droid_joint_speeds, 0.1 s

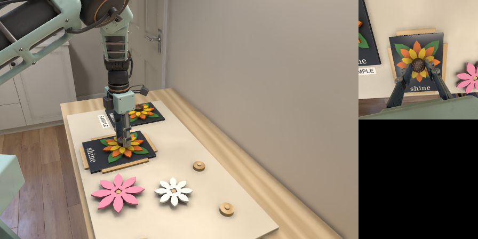R joints -32 57 48 97 -55 52 -114, 254 474 63, 2 0 -100, 61 -79 1, 42. Torso joints 394. Base. Camera 420 -256 574, 3 86 -50, 100 0 6

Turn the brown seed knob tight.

[-0.24, -0.21, -0.39, 0.02, 0.35, -0.25, 1.84, 0.76, -0.001, 0.000, 0.000, 0.00]
